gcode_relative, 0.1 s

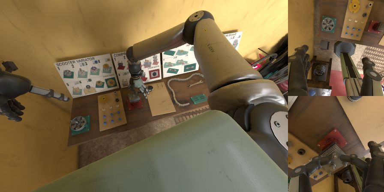R 531 -142 132, -11 5 -99, -68 -74 4, 18, tips 0 -20 128, 23 82 143, 0 16 131, -23 82 143. L 415 250 421, 0 0 -100, 0 -100 0, 126, tips 0 76 145, 23 -74 147, 0 -74 147, -23 -74 147. Base. Head -23 57. Camera 120 -26 737, 50 -21 -84, -39 -92 0

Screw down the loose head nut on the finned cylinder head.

T1 G91 G1 X0.3 Y-0.1 Z-0.5 A1.3 B-0.6 C11.2 S6.0
T1 M100 (thumb) 0.0 1.1 0.1
